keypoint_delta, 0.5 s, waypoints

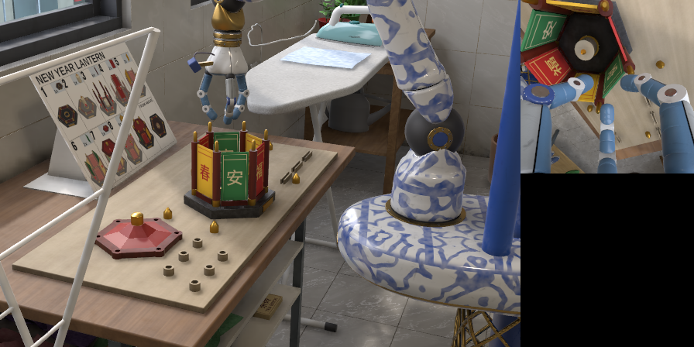R -62 476 1573, -2 100 -6, -25 5 97, 36, tips 0 -26 147, 22 13 147, -22 13 147. Base. Camera 671, 1 36 93, 100 -3 0

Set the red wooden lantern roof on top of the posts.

R446489400522502509481499500i501500500m499500501 B500500500
